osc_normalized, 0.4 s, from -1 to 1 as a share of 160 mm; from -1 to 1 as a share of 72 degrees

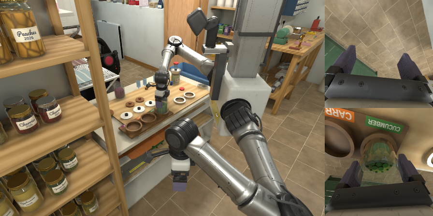R 380 -179 106, 0 0 -100, -34 -94 0, 80. L 299 449 223, 0 0 -100, 0 -100 0, 94. Base. Camera 340 858 756, 3 -83 -56, -100 -4 0

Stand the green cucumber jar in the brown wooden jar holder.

[0.000, 0.000, 0.000, 0.000, 0.000, 0.000, -1.00, 0.000, 0.000, 0.000, 0.000, 0.000, 0.000, -1.00, 0.000, 0.000, 0.000]
